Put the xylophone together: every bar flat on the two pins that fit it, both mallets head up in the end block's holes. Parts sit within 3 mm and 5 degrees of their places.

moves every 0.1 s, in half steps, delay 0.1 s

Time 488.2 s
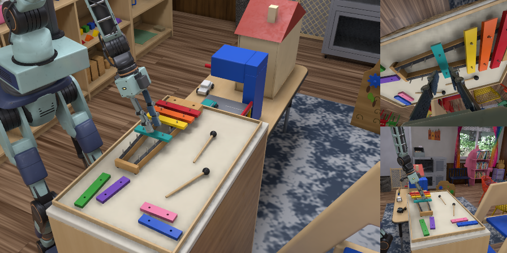C535 R473696538534591477557499582032e417552545

R482466461499538499500
R480482454500538500500
R478490450499538501500
R478496450497538500500e501502499
R477500448497538500500e502506489
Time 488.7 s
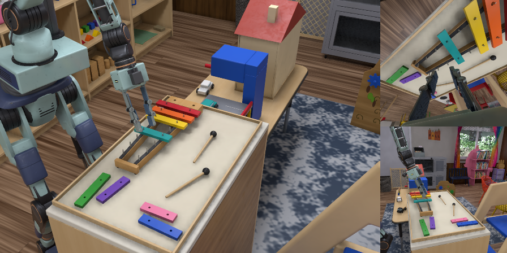C535 R468692527525591467580499560039e415548551

R476500447497540500500
R477500448499540501500
R478500450499538501500
R477502448497538500500
R478500447497538500500
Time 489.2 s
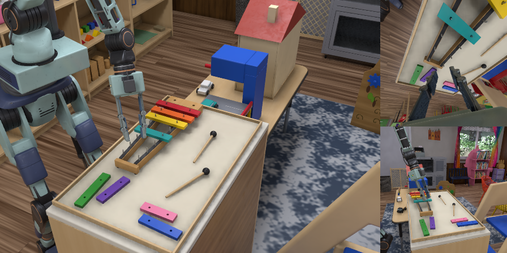C535 R462693512511591459596500527039e416550547

R480498448497538500500
R477500448499538499500
R477500448499538499500
R478500447497538500500
R480504448497538500500
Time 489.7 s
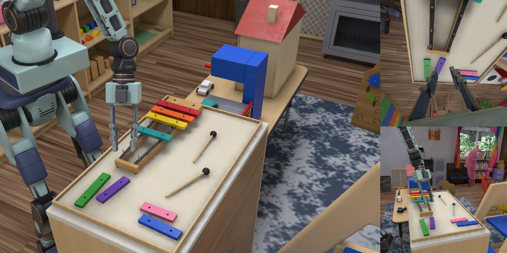C535 R456693498496590457600500491039e417554542

R480508448497538500500
R480514448497538500500
R481522453497538500500
R483532460499536499500
R488542469499534499500
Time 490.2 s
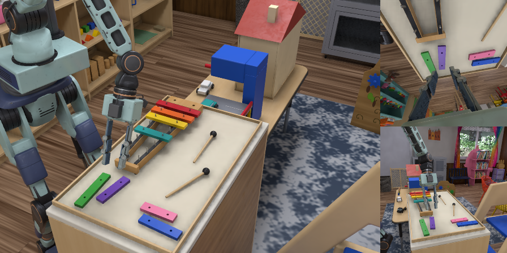C535 R451698485480589460590500456039e421562533

R494548480497530500500
R498544490499520501500
R500532497500510500500
R500518500499504499500
hold
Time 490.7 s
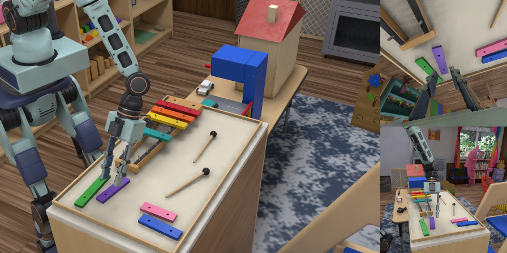C535 R450708482473589463581500441039e426571528

R501500501500500500500
hold
hold
R500506500
R500512500
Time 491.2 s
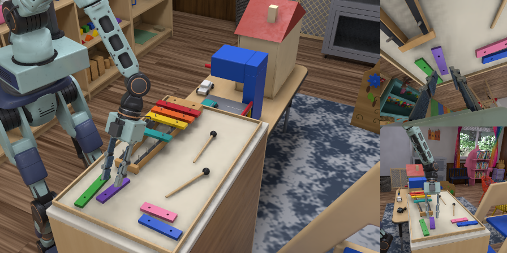C535 R450709482473589463581500441039e427571528

R500518500
R500522500501500499500
R500524500
R499524499
R500518500
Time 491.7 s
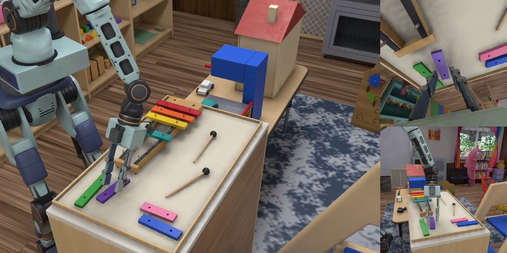C535 R450714482474589464581500441039e429575526

R500510500
hold
hold
R500500500500500500479
hold
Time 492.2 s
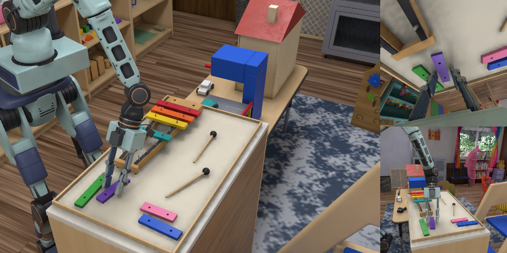C535 R450715482474589464581500441036e429576526

hold
hold
hold
hold
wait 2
R500486500
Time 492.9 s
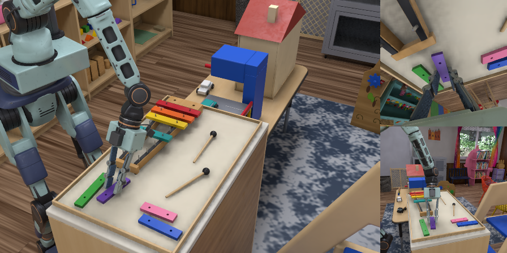C535 R450715482474589464581500441027e429576526

R500470500500498500500
R499454501500490500500
R500444503500478500500
R503448506500470500500
R503458511500464500500
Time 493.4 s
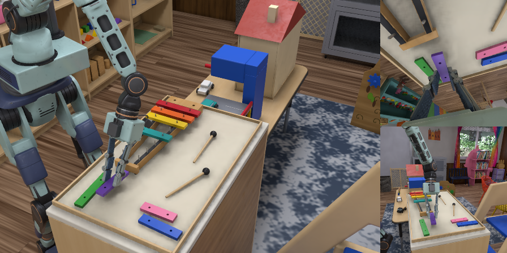C535 R451705483479589461587499451027e423566530

R505464515499462501500
R506466520499462501500
R508470524501462501500
R509476528501462501500
R511482532500462500500
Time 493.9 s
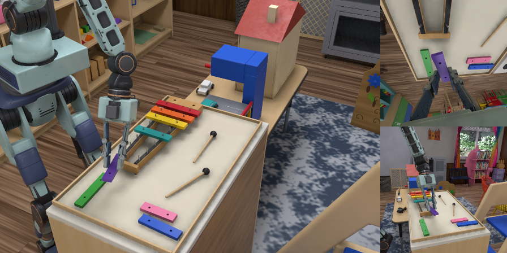C535 R452696488494589455599499485027e417556537

R514488535500462500500
R512492534501462501500
R513494536501462501500
R513496536501462499500
R513498536501462499500
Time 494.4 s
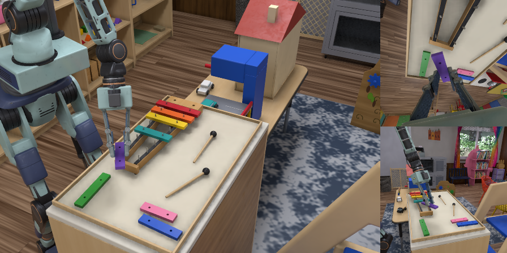C535 R455693497510589456598500521027e413550543

R513502536500462500500
R514502538500462500500
R514500538500462500500
R513500536500460500500
R513502536500460500500
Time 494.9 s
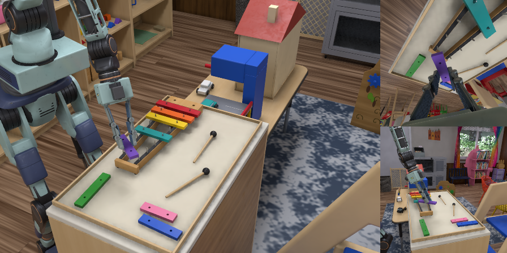C535 R459693508525589462584500555027e409549542

R515504536501462499500
R515506536501462499500
R513510536500462500500
R514516535500462500500
R512520531500468500500
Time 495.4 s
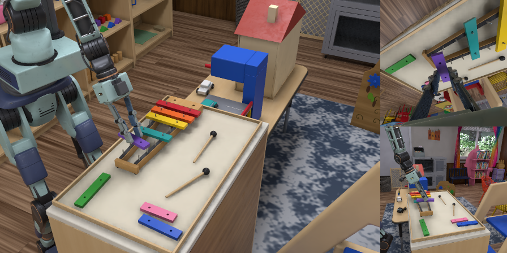C535 R462694517537589473559500581027e405550536

R508524524500478500500
R503526514500490500500
R503516506501496499500
R501506501
hold
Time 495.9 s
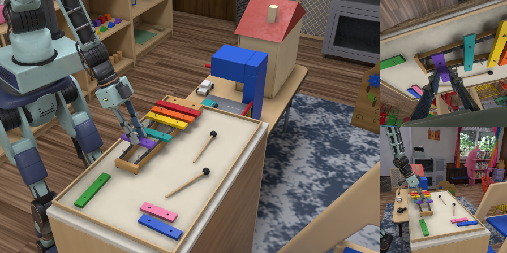C535 R464700522541589479547499588027e406555530

hold
hold
R499500499499500501500
R498504496499500504500
R500506497
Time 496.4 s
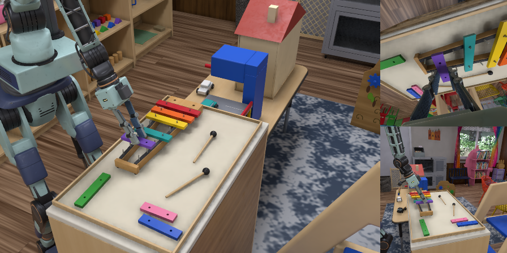C535 R464700521540589479547500588027e407555531

R500508500
R500510500
R500510500
R500510500
R500510500
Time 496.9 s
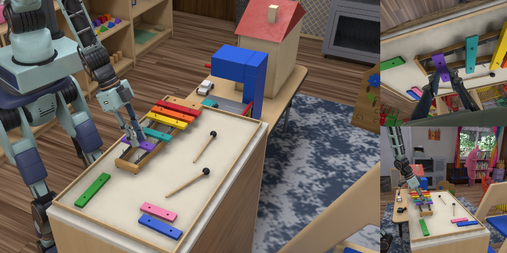C535 R464703521540589479547501588027e408557529

R500510500
R500510500
R500510500
R500510500
R500510500
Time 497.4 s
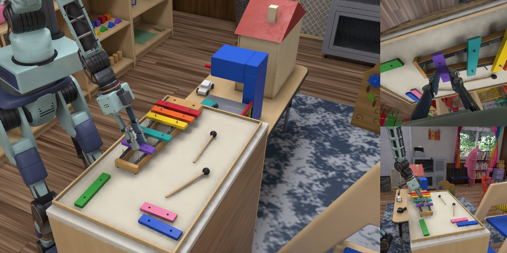C535 R464706521540589478547501588027e410559526

R499510501
R499506501
R500502500500500500510
R500500500500500500505
hold
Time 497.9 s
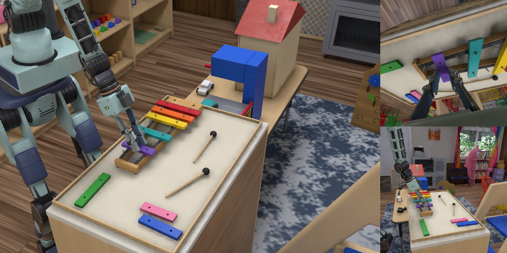C535 R464707521540589478547501588032e410561525

R500500500
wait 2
R500488500
R499472499500502500500
R494456495500512500500
R491448486500524500510
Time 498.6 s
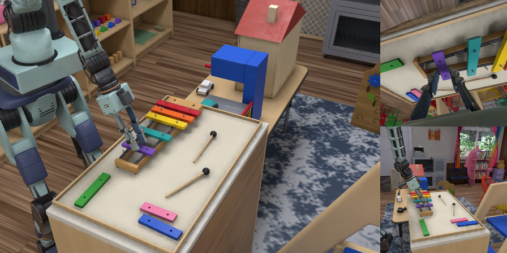C535 R463703521539589478548501588032e408556531

R484454479500530500500
R478466471500534500500e486472539
R473478464500538500500e492482526
R472488463500538500500e502490521
R472494463499536499500e508496515
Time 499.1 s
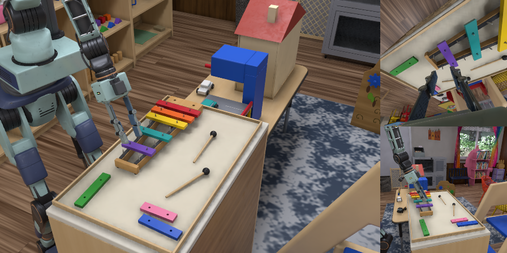C535 R458693514531589467573500569042e406548541

R470498461499536499500e507498510
R469500460500536500500e509500508
R469500460500538500500e510502507
R470500461499538501500e510502504
R470500461499538501500
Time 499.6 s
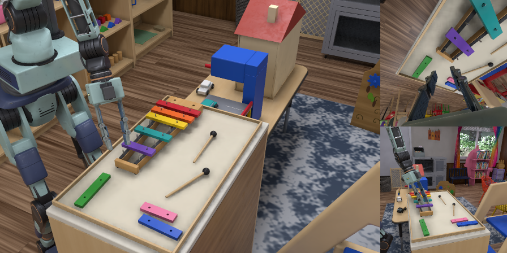C535 R450693503519589458592499540042e408548543

R470500461500536500500
R469500460500536500500
R470502459500536500500
R470506461500536500500
R470512461500538500500
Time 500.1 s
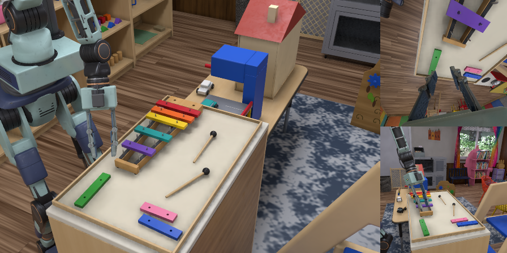C535 R441693491502589455600499503042e410550541

R472516463499538501500
R476524467499536501500
R481534471500536500500
R487542479500534500500
R492544488499530499500
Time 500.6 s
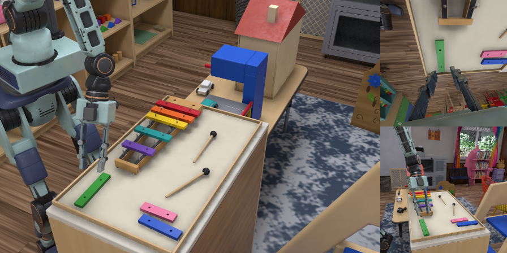C535 R436700483487589457596500471042e415558533

R497538494499520499500
R500530497500510500500
R501516499500504500500
R500506500
hold
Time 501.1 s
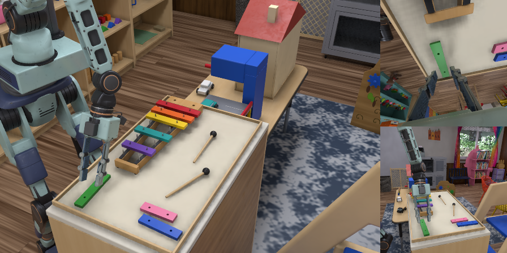C535 R435708482482589459591500458042e420564529

hold
R500504500
R500510500
R499518499
R499524499
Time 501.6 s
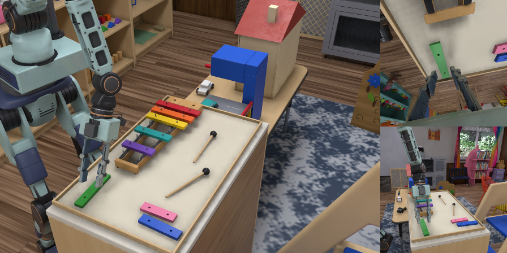C535 R435711482482589459591500458042e421566528

R500526500
R501522501
R500516500
R500508500
R500504500
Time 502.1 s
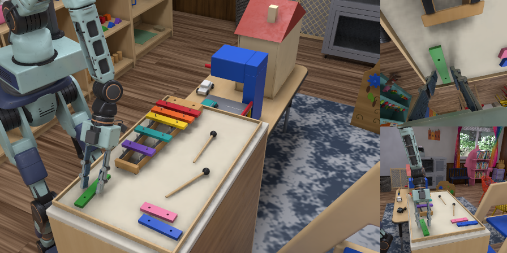C535 R435715482482589459591500459042e424569527

hold
hold
R500500500500500500476
hold
hold
hold
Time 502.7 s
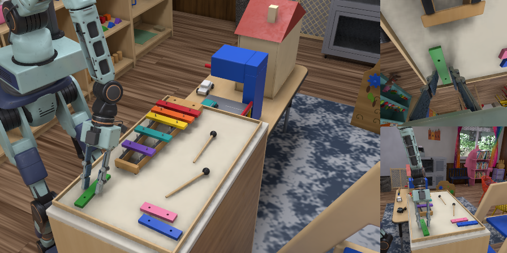C535 R435715482482589459591500459027e424570527

hold
hold
hold
hold
R497486500
R499470501500498500500
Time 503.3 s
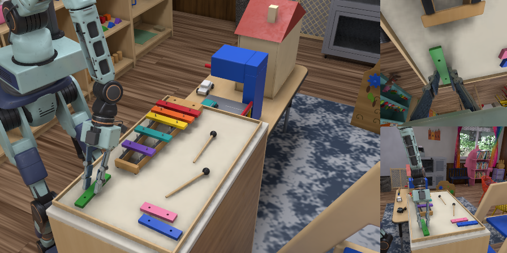C535 R435715482482589459591500459027e423569527

R502446504500490500500
R504426507500480500500
R512424519500470500500
R521436533500466500500
R530454547500464500500
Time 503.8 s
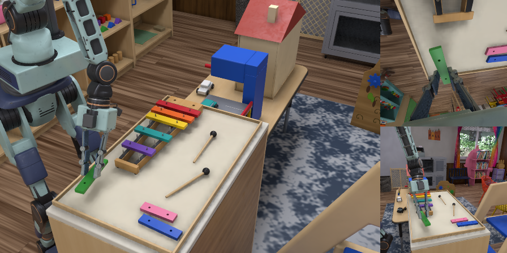C535 R437697486492589456598499479027e413554537

R537470557500462500500
R542486561501462501500
R543494565501462501500
R543500565500462500500
R542500566500462500500
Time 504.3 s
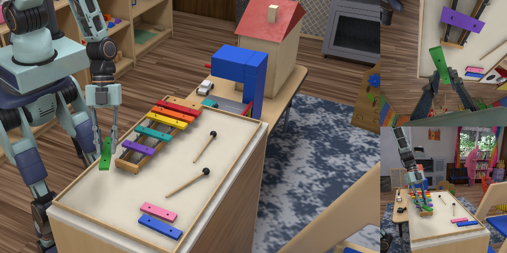C535 R447692501506589455599499511027e412549546

R543500565500462500500
R543500565500462500500
R543502565501462499500
R540500565501464499500
R540500565500462500500
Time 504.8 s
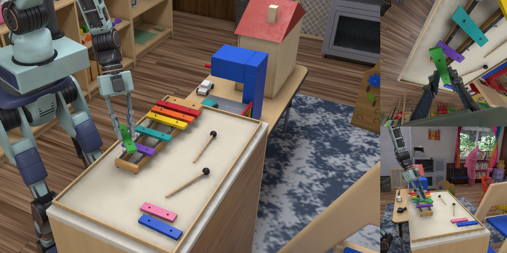C535 R458693519521589460589499545027e413548551

R543500565500462500500
R543502565501462501500e506502503
R543500565503462500500
R542502564501462499500
R542506564500462500500
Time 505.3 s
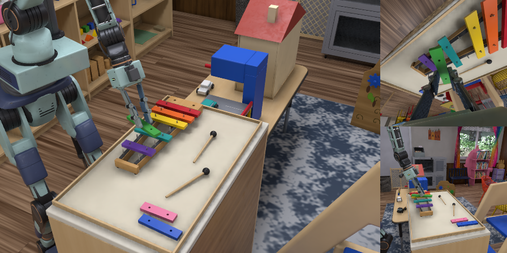C535 R471693539535589471565499576027e416548552

R540516562500466500500
R537524557501470499500
R525528537501480499500
R512526517500490500500
R504516507
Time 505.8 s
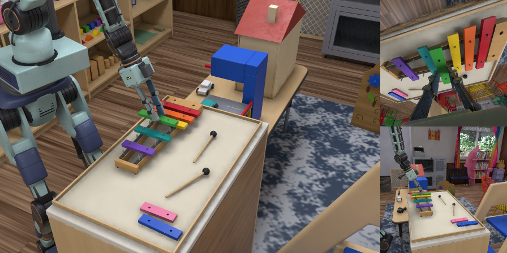C535 R478698551541589479546499589027e423554550

R501506501
hold
hold
hold
R499502499
R499504499
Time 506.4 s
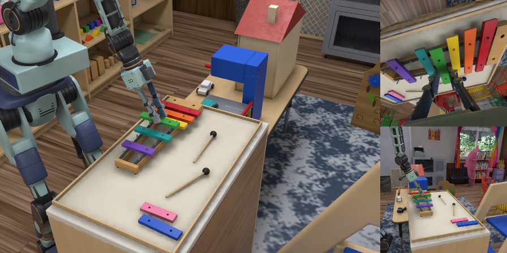C535 R479700551541589480546499589027e424555549

R500506500
R500508500
R501510499
R501510499
R500510500
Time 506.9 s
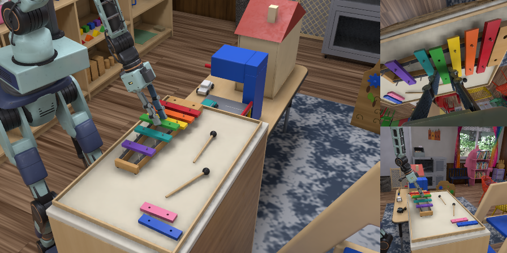C535 R479702551541589480546499589027e426557548

R500510500
R500510500
R500510500
R500510500
R500510500
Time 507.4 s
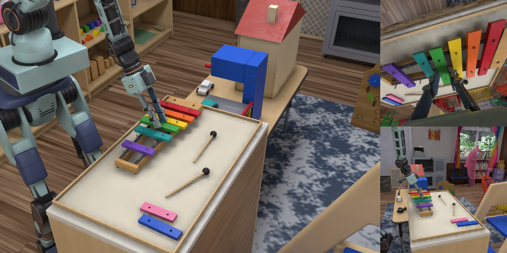C535 R479705551541589480546499589027e428560546

R500510500
R500510500
hold
R499502501500500500510
R499500501500500500505
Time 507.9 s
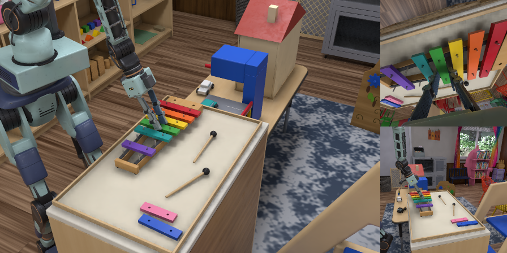C535 R479707551541589479546499589027e430561545

hold
hold
hold
hold
R501488499
R501470496500502500540
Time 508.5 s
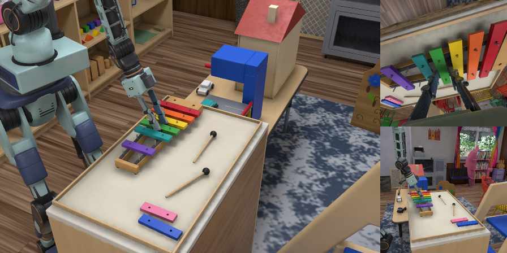C535 R479706551541589480546499589032e429560546

R499448483500512500540e461454530
R499436466500522500540
R502448445500532500540
R506468426500536500540
R506488415500538500540
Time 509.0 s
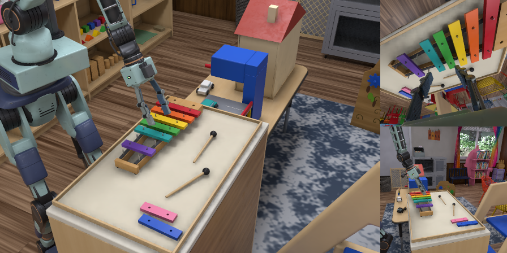C535 R479693539535589471564499577083e420550554

R504496411497538500536
R503500412497538500500
R504500414497540500500e514516483
R503500412497540500500
R503500412499538499500
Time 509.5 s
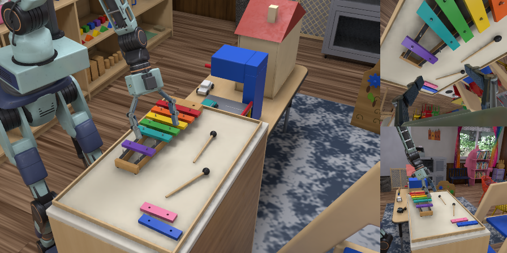C535 R481693513521589459589500545118e423554551

R504500411500538500500
R504500411499538501500
R504500414497538500500
R504498414499540499500
R505498412499538499500
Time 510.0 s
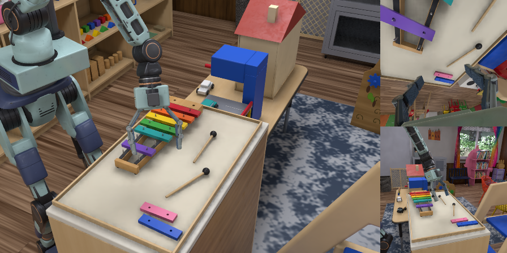C535 R482693492506589454599500514118e426561540

R505500409499538499500
R504502411497538500500
R505506412497538500500
R506520415496538499500
R506536423497536497500
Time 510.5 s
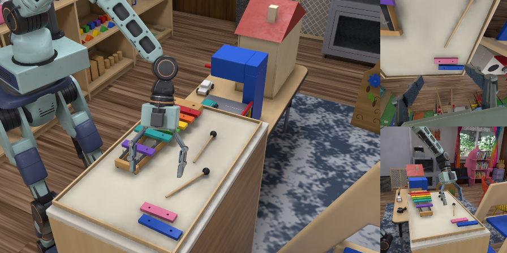C535 R484696465488588455596500474118e431576528

R505554445499534499500
R503566467497530500500
R504558487496518499500
R503538497497508497500
R500516500499502499500
